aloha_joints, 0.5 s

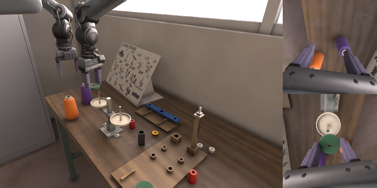R joints 80 -16 -114 90 -69 -10 89, 274 129 193, 0 0 -100, -95 -30 0, 51. L joints 78 79 -121 128 -55 -27 34, 243 360 184, -1 0 -100, 99 -13 -1, 76. Torso joints 553. Base. Camera -9 -592 528, 54 70 -46, 80 -61 1
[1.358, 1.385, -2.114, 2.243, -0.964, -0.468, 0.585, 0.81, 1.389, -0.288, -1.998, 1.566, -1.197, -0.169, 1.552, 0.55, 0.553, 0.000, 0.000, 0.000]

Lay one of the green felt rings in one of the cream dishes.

[1.357, 1.383, -2.114, 2.242, -0.963, -0.469, 0.586, 0.81, 1.394, -0.242, -2.002, 1.610, -1.189, -0.185, 1.547, 0.44, 0.553, 0.000, 0.000, 0.000]
